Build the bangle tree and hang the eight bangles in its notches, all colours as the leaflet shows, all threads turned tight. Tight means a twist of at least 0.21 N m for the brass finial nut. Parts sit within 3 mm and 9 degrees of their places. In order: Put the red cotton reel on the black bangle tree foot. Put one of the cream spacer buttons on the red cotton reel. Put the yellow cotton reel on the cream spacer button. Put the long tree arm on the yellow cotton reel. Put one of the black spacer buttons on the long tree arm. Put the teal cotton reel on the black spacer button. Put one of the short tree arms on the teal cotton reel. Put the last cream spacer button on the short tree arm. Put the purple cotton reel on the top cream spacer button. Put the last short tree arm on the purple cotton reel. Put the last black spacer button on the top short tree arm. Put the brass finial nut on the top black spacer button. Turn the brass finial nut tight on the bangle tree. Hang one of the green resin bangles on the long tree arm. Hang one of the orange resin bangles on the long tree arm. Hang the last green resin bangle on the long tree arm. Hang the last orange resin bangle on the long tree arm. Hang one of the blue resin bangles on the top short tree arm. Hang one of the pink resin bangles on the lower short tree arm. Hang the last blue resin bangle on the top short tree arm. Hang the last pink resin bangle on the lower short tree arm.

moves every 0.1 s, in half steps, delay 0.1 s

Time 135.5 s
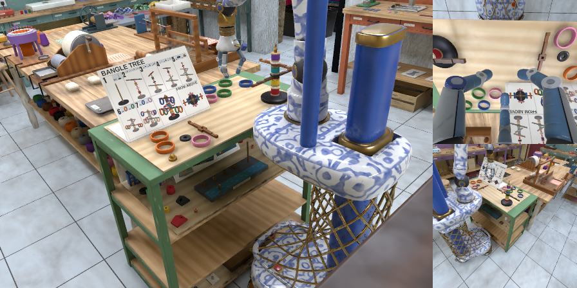C531 R501626595501600500403501478052t500466647i529517647m470517647e559525554

R425552443499472502500
R428556444499472502500
R433564448499472502500
R438574451501472503500
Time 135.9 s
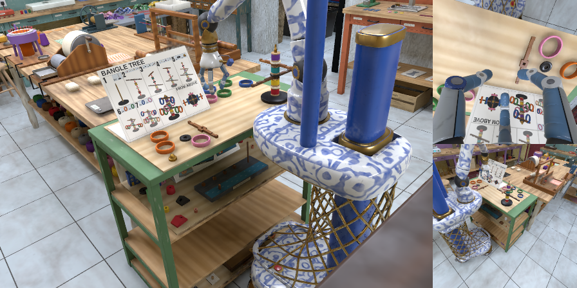C531 R485637582501600500409501458052t500466647i529517647m470517647e550530565

R448582459501472503500
R460588469501472503500
R478576484499480502500
R493556496499488502500
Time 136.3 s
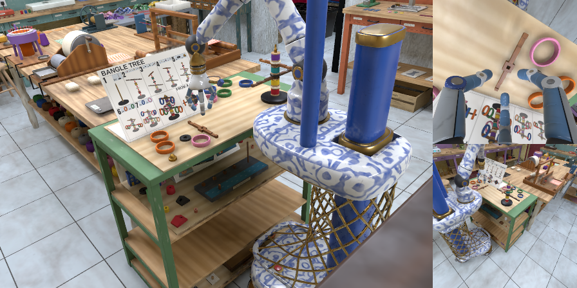C531 R474655573501600500421501439052t500466647i529517647m470517647e534539574

R500530500
hold
hold
hold
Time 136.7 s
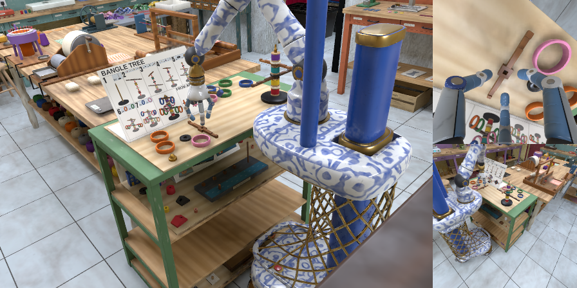C531 R472663572501600500424500435052t500466647i529517647m470517647e530543576

hold
R503516499
R503532497502498501500
R503536499
